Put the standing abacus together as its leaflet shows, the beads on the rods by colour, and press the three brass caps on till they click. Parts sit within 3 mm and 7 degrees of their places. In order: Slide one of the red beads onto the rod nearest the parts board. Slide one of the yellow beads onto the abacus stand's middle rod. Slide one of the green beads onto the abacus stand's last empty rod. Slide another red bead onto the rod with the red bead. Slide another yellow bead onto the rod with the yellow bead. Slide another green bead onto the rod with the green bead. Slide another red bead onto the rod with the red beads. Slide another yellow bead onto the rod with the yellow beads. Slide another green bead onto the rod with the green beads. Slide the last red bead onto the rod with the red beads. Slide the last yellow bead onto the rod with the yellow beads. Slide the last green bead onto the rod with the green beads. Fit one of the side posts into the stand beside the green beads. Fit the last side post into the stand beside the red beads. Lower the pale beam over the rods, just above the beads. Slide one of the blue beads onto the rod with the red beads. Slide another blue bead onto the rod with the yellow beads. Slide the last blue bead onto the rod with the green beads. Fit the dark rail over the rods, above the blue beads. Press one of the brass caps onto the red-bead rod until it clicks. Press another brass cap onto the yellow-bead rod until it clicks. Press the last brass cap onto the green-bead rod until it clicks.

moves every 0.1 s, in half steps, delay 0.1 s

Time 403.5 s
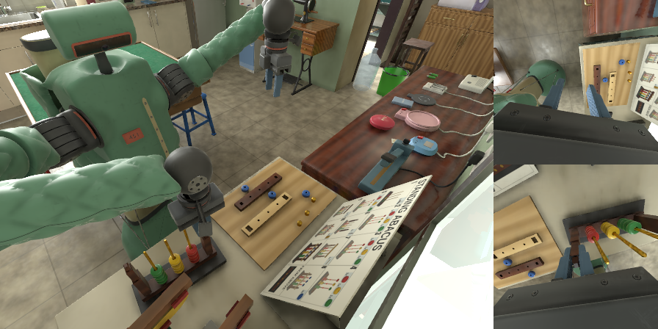C545 R477632326500600500419500442013e367554268 L525592430500600500541500409044e532558555

hold
hold
R497498500500500500521
hold
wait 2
R498498499
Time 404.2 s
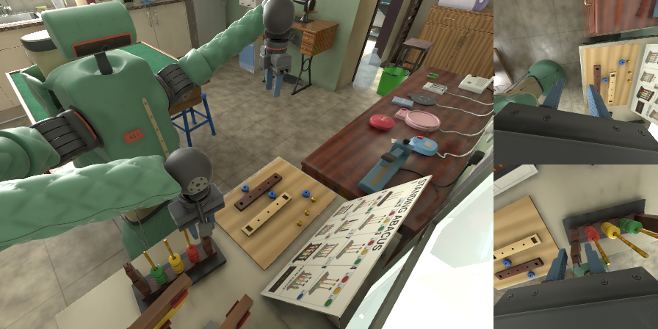C545 R477632326499600500418500442034e367553268 L525592430500600500541500409044e532558555

hold
hold
hold
R497492500
R497472500
R497446500
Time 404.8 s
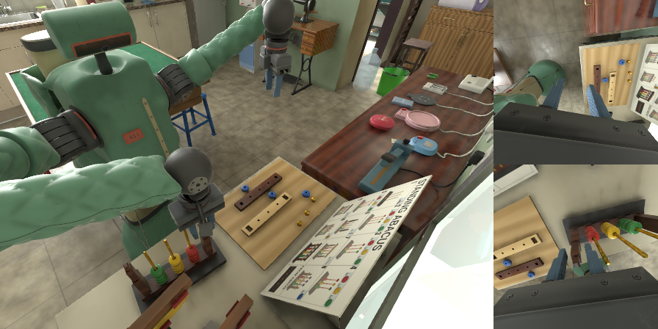C545 R477631326499600500419500442034e367553268 L525592430500600500541500409044e532558555

R499422502
R505416506500496500500e504472515
R530436526500482500500e542470520
R559468548500464500500e583478521
R579500562500442500500e612498517
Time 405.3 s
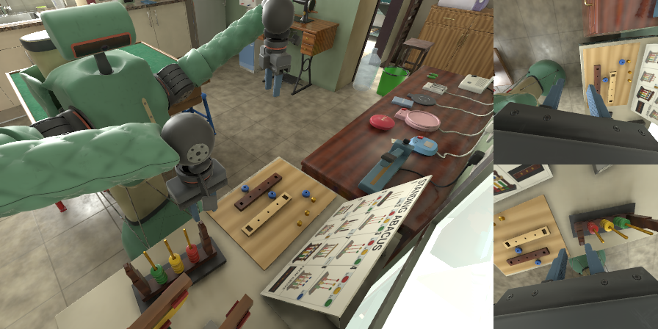C545 R481615330500600500424500436034e368547272 L525592430500600500541500409044e532558555

R583518566500424500500e621514516
R577528561501418498500e615526514
R569532555501418498500e606534513
R562538551501416498500e598540513
R560544550501414498500e597546514
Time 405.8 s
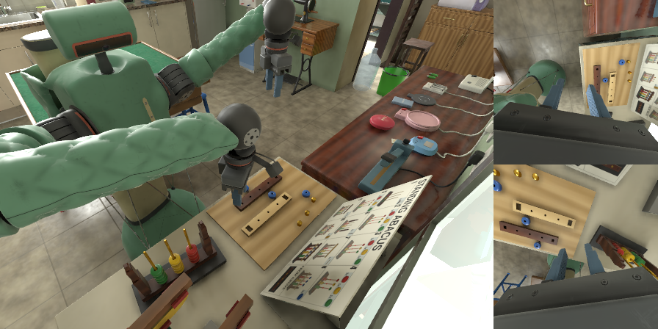C545 R503622346499600500488500401034e399551277 L525592430500600500541500409044e532557554

R559550548501416498500e593550514
R560558547500416497500
R558576546500416497500
R552588541501424498500
R539594532500444500500e571566513
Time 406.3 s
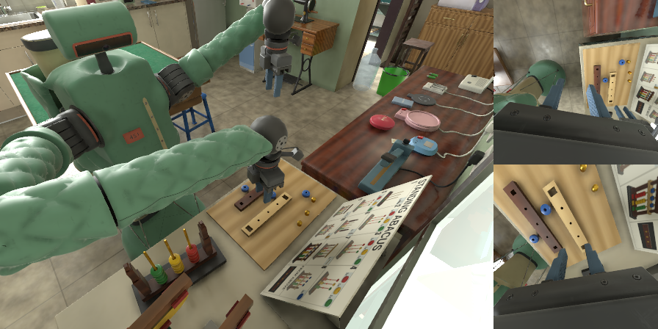C545 R518637357500600500553500415034e417561280 L526592430500600500541500409044e532557554

R523584519501468498500e549550510
R509562509500486497500e531540505
R498542503e519532501
R497518500e512518501
hold
